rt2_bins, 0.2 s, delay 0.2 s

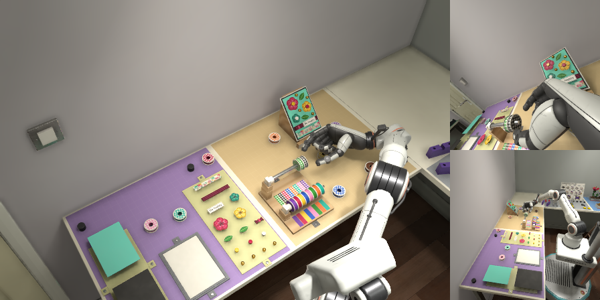R 575 -256 911, -13 95 -29, 99 14 1, 33, tips 21 29 176, 21 104 178, 9 61 105, -14 57 94, -30 55 85. Base. Camera -205 461 2147, 58 -27 -77, -43 -90 0

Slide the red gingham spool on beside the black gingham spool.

0 143 130 131 104 113 139 194 128 128 128 128 128 128 128 128 128 128 128 128 128 128 128 128 128 128
